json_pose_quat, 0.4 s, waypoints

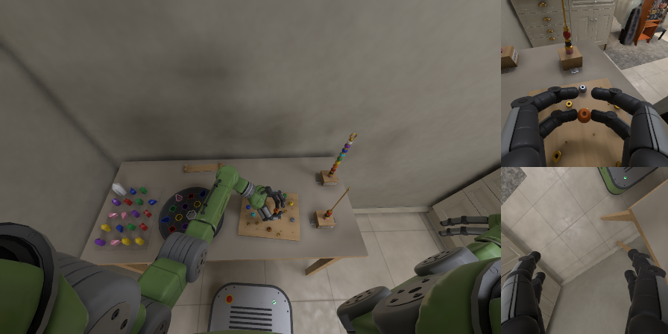R 300 -634 219, 0 0 -100, 51 86 0, 126, tips 18 -74 147, 18 74 147, -18 74 147, -18 -74 147. L 427 -98 72, -24 -81 -53, -96 28 0, 16, tips 18 16 131, 18 -16 131, -18 -17 132, -18 16 131. Base. Camera 106 2 812, 58 4 -81, 6 -100 0
{"right": {"position": [0.300, -0.634, 0.219], "rotation": [0.001, -0.266, -0.964, 0.000], "gripper": 0.126, "thumb": [0.018, -0.074, 0.147], "index": [0.018, 0.074, 0.147], "middle": [-0.018, 0.074, 0.147], "ring": [-0.018, -0.074, 0.147]}, "left": {"position": [0.427, -0.098, 0.072], "rotation": [0.387, 0.525, -0.701, 0.289], "gripper": 0.016, "thumb": [0.018, 0.016, 0.131], "index": [0.018, -0.016, 0.131], "middle": [-0.018, -0.017, 0.132], "ring": [-0.018, 0.016, 0.131]}, "base": [0.000, 0.000, 0.000]}

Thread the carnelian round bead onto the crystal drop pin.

{"left": {"position": [0.423, -0.145, 0.156], "rotation": [0.346, 0.610, -0.628, 0.337], "middle": [-0.018, -0.014, 0.130], "ring": [-0.018, 0.013, 0.129]}}
